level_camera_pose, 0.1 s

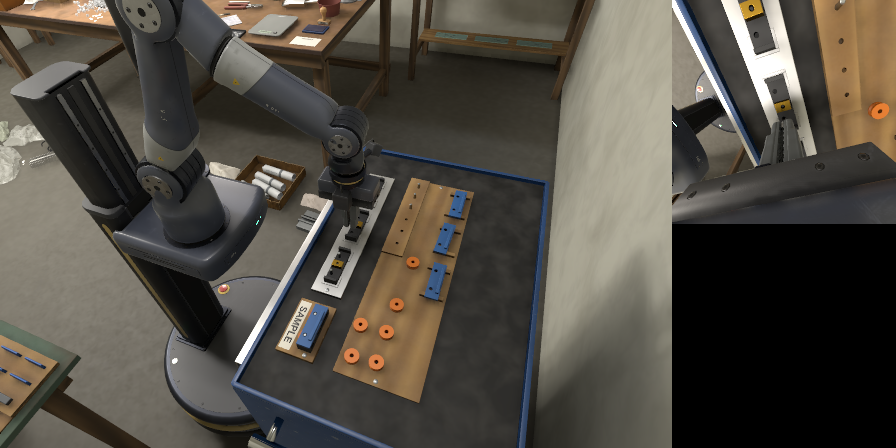R -11 630 574, 0 100 0, 93 0 -38, 4. Base. Camera 678, -5 74 67, 100 7 0
R497658393500600500593500462004 B500500500

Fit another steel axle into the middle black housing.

R497660393500600500593500462000
